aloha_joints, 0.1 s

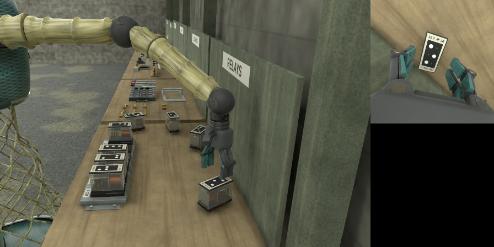R joints 95 32 -57 52 62 -66 98, 630 -951 991, -1 0 -100, -10 99 0, 80. Torso joints 846. Base. Camera 57 -1673 1481, 49 80 -34, 85 -52 1
[1.652, 0.557, -0.993, 0.900, 1.087, -1.144, 1.708, 0.71, 0.846, 0.000, 0.000, 0.000]

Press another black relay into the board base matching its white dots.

[1.652, 0.555, -0.985, 0.907, 1.095, -1.125, 1.704, 0.71, 0.846, 0.000, 0.000, 0.000]
